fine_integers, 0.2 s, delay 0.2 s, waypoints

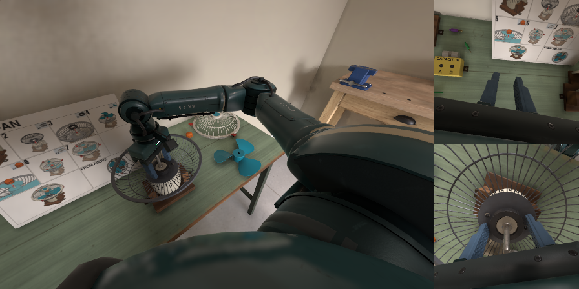R 439 -96 132, 1 -1 -100, -54 84 -1, 65. L 484 296 267, 54 -8 -84, -14 -99 0, 27. Base. Head -38 43. Camera 94 -51 506, 57 -45 -69, -62 -78 0
43906,-9615,13220,-8840,30102,-135,6509,48381,29585,26685,29654,-2129,8825,2671,0,0,0,-6717,7576

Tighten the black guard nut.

43952,-9643,13257,-8769,30114,-130,5739,48452,29575,26612,29634,-1999,8801,2672,30,1,-8,-6688,7563
